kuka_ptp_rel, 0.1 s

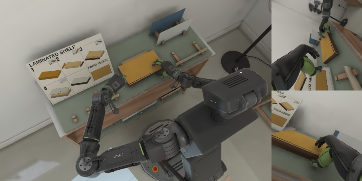R joints 10 32 -49 119 -26 -49 77, 458 -60 60, 50 34 -80, 85 -1 53, 54, tips 15 13 124, 24 82 126, 6 82 125, -10 40 66, -22 39 59. L joints 47 75 -57 116 108 -32 -71, 455 217 167, 51 -18 -84, -9 96 -26, 34, tips 15 -22 124, 23 -71 126, 6 -72 125, -10 -40 66, -21 -39 59. Torso joints 437. Base. Camera 24 417 1222, 30 -23 -93, -50 -86 5

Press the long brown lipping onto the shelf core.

R: PTP_REL {A1 0.47, A2 -3.15, A3 -0.93, A4 -1.29, A5 -1.17, A6 -1.22, A7 -0.98}
R: GRIP(53.6)
L: GRIP(33.9)
